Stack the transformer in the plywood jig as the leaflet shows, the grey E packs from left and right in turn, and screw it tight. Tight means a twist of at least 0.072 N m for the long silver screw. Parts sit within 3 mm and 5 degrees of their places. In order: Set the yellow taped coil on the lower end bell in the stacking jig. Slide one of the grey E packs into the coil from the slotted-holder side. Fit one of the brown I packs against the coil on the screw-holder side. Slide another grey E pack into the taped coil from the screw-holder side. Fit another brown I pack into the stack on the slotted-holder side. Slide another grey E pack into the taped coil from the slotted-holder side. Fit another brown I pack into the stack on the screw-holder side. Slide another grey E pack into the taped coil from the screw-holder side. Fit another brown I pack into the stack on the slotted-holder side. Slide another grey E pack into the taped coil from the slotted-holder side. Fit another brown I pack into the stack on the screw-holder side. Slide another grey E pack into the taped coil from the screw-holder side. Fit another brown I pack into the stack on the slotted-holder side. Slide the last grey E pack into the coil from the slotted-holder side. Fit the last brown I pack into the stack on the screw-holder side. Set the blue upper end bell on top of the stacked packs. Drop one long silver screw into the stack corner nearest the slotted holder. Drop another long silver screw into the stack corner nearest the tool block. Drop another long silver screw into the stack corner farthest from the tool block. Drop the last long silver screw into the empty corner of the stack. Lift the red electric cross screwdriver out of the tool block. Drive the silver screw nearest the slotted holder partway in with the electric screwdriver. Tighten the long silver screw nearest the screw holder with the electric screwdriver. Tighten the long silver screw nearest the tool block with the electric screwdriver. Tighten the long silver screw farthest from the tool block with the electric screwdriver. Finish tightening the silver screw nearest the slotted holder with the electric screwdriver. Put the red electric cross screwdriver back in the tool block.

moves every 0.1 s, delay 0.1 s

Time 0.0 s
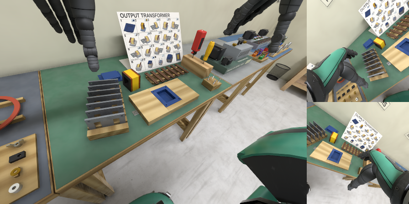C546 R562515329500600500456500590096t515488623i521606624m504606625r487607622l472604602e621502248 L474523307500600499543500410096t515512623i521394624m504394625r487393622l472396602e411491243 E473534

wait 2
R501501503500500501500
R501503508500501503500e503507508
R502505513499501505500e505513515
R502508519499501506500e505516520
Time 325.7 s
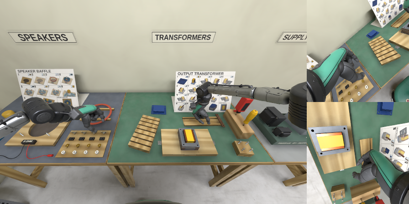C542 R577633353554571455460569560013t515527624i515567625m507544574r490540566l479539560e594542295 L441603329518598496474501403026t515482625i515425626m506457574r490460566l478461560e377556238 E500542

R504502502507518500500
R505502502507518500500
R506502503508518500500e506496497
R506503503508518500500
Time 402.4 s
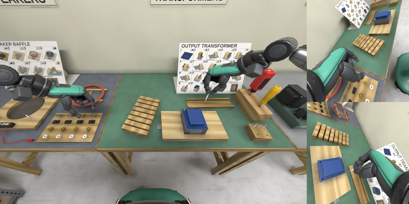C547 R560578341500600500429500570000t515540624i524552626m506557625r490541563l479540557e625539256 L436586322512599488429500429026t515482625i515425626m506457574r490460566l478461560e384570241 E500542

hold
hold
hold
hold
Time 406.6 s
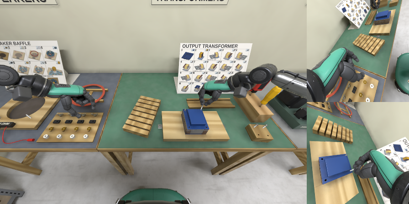C547 R560595340497600499429499570000t515540624i524552626m506557625r490541563l479540557e625543254 L436586322512598488429500429026t515482625i515425626m506457574r490460566l478461560e384570240 E500542

R500502500
R500503500
R501504500
R501504500
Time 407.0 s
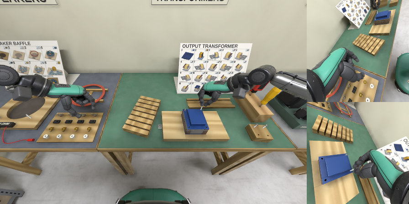C547 R560596340497600499429499570000t515540624i524552626m506557625r490541563l479540557e625543254 L436586322512598488429500429026t515482625i515425626m506457574r490460566l478461560e384570240 E500542

R500504500
R500505500
R500506500
R500506500
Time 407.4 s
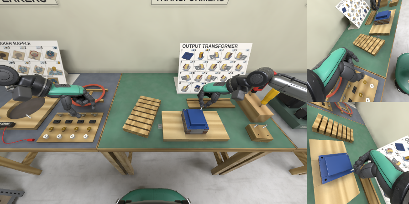C547 R560598340497600499429499570000t515540624i524552626m506557625r490541563l479540557e625544255 L436586322512598488429500429026t515482625i515425626m506457574r490460566l478461560e384570240 E500542

R500505500
R500505500
R500505500
R500505500
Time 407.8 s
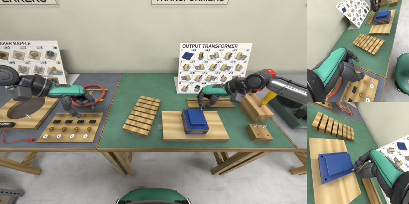C547 R560601340497600499429499570000t515540624i524552626m506557625r490541563l479540557e625544255 L436586322512598488429500429026t515482625i515425626m506457574r490460566l478461560e384570240 E500542

R500504500
hold
R500500500
hold
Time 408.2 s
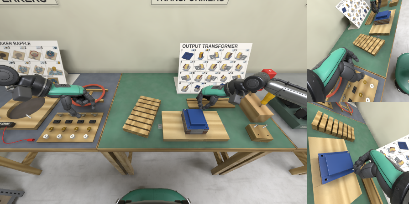C547 R560602340497600499429498570000t515540624i524552625m506557625r490541563l479540557e625545255 L436586322512598488429500429026t515482625i515425626m506457574r490460566l478461560e384570241 E500542

hold
hold
hold
hold
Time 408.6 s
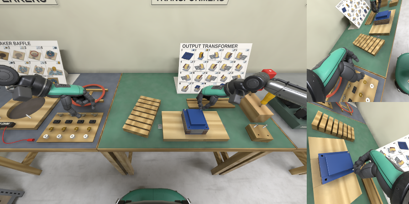C547 R560602340497600499429499570000t515540624i524552625m506557625r490541563l479540557e625545255 L436586322512598488429500429026t515482625i515425626m506457574r490460566l478461560e384570240 E500542

Rm500499499
Rt500499500i500503500m500501500r500500501l500500501
Rt500493500i501508500m500505500r500500502l500500502
Rt500491500i500511501m500506500
Rt500492500i500509500m500505500r500500502
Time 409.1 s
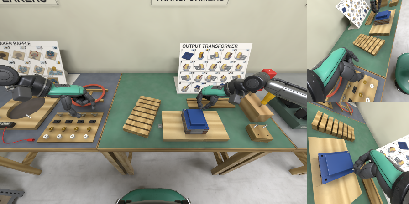C547 R560602340497600499429499570007t515536624i524557625m506560625r490541564l479539558e625545255 L436586322512598488429500429026t515482625i515425626m506457574r490460566l478461560e384570240 E500542

R500499500l500500501
Rr500499501
hold
hold
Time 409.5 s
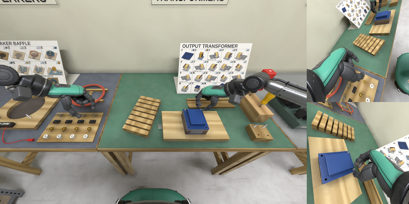C547 R560602340497600499429499570018t515530624i524564625m506563625r490540566l478539559e625545255 L436586322512598488429500429026t515482625i515425626m506457574r490460566l478461560e384570240 E500542

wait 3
R500499499
R500495499
R500491500
R500485500
R500483500
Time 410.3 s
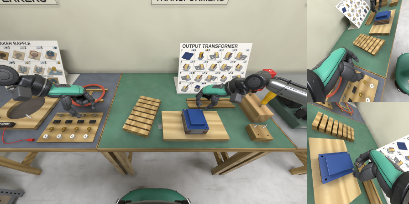C547 R560599340497600499429499570018t515530624i524564625m506563625r490540566l478539559e625544254 L436586322512598488429500429026t515482625i515425626m506457574r490460566l478461560e384570240 E500542

R500486500
R500491500
R500495500
hold
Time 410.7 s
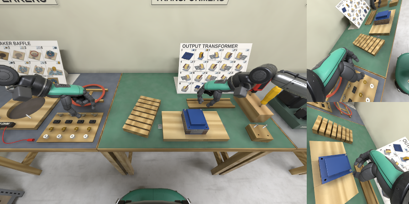C547 R560594340497600499429499570018t515530624i524564625m506563625r490540566l478539559e625543254 L436586322512598488429500429026t515482625i515425626m506457574r490460566l478461560e384570240 E500542

hold
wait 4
R505499499500498500500
R511499497500496500500
R522499495500493500500
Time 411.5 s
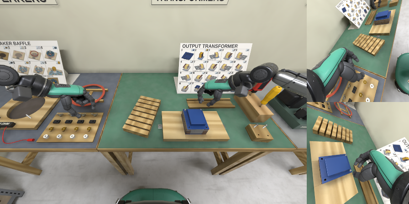C547 R562594340497600499428499569018t515530624i524564625m506563625r490540566l478539559e626542253 L436586322512598488429500429026t515482625i515425626m506457574r490460566l478461560e384570240 E500542

R531499493500490500500
R540500490500487499500
R546501488500484498500
R549503487499483498500
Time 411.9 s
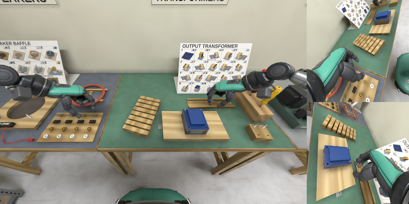C547 R576594336499600499417500556018t515530624i524564625m506563625r490540566l478539559e628539247 L436586322512598488429500429026t515482625i515425626m506457574r490460566l478461560e384570240 E500542

R549504487498484498500
R549506486498484497500
R548508486498484497500
R548509486499485499500
